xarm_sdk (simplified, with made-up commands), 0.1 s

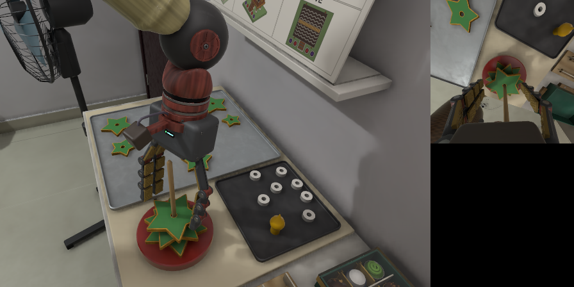R 592 -103 96, -18 -8 -98, 46 -89 -1, 90. Camera 518 -402 497, 34 68 -65, 91 -41 4
arm.set_servo_cartesian([592.4, -102.5, 96.0, -179.4, 11.3, 27.7])
arm.set_gripper_position(583)

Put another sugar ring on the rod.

arm.set_servo_cartesian([615.8, -90.4, 108.9, -179.5, 11.1, 27.2])
